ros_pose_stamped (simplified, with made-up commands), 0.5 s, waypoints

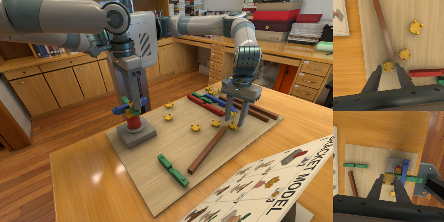R 542 -242 938, 0 0 -100, -100 2 0, 34. L 722 98 796, 0 0 -100, -99 -10 0, 46. Base. Camera 1012 -413 1223, -70 45 -56, 58 81 -7
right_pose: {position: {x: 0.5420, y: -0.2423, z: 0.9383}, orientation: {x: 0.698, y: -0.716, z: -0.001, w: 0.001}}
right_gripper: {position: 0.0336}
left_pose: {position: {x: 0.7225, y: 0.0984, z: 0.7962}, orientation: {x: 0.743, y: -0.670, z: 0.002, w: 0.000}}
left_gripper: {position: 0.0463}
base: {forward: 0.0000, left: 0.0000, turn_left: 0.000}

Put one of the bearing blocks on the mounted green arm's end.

right_pose: {position: {x: 0.5411, y: -0.2427, z: 0.9308}, orientation: {x: 0.698, y: -0.716, z: -0.001, w: 0.001}}
right_gripper: {position: 0.0276}
left_pose: {position: {x: 0.7231, y: 0.1018, z: 0.7797}, orientation: {x: 0.740, y: -0.673, z: 0.001, w: 0.000}}
base: {forward: 0.0001, left: 0.0001, turn_left: 0.000}
